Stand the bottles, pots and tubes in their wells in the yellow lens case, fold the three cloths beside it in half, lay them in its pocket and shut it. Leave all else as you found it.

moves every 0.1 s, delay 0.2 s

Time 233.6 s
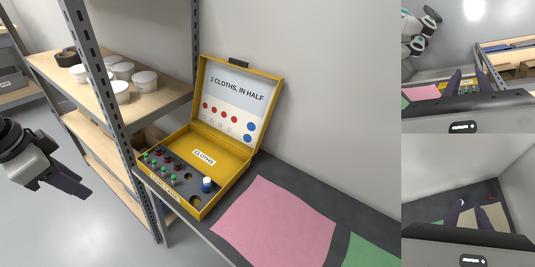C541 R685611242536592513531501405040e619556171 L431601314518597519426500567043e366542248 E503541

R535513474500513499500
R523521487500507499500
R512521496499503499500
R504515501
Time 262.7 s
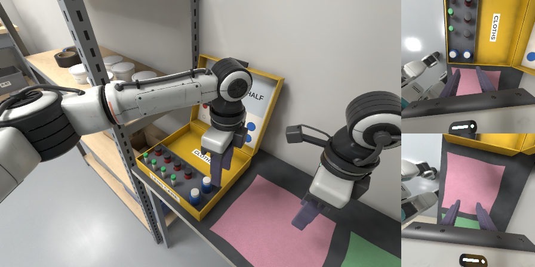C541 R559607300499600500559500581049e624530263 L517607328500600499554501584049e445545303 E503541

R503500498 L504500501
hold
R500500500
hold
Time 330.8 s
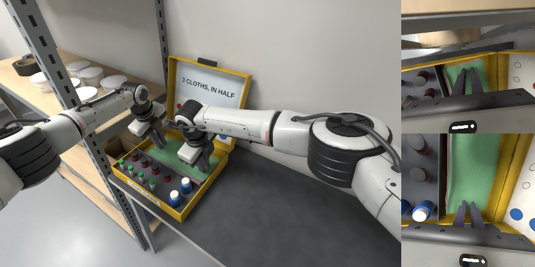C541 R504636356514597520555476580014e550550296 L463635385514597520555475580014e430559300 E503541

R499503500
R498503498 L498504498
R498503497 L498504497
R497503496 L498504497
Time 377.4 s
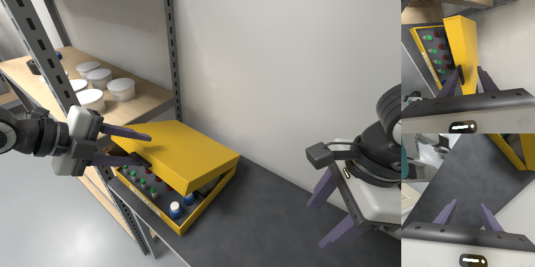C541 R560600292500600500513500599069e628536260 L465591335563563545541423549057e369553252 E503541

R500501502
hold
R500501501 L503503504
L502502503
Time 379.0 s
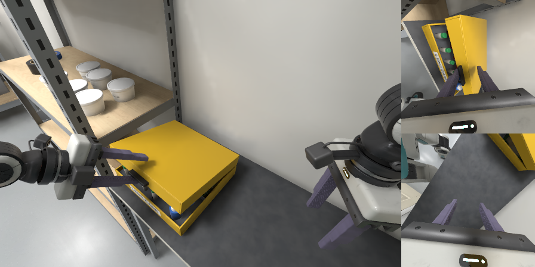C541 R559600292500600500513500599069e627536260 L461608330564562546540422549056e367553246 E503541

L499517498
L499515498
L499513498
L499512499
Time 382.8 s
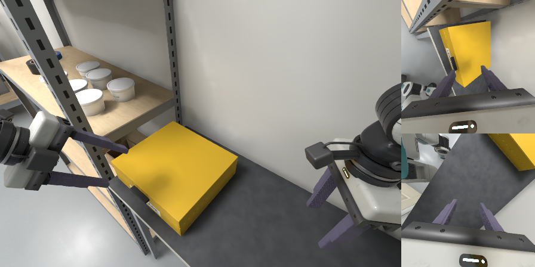C541 R559600292500600500513500599069e627536260 L451592322556574537550434556079e364544240 E503541

hold
hold
hold
hold
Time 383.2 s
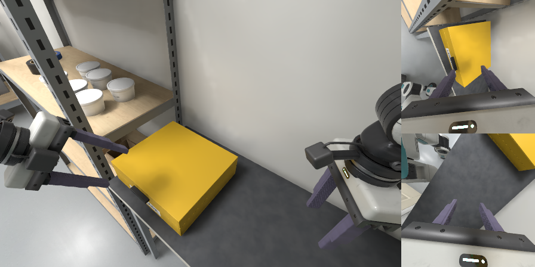C541 R559600292500600500513500599069e627536260 L451592322556574537550434556079e364544240 E503541

hold
hold
hold
hold
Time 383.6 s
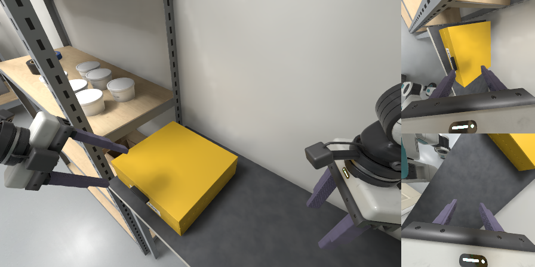C541 R559600292500600500513500599069e627536260 L451592322556574537550434556079e364544240 E503541

done
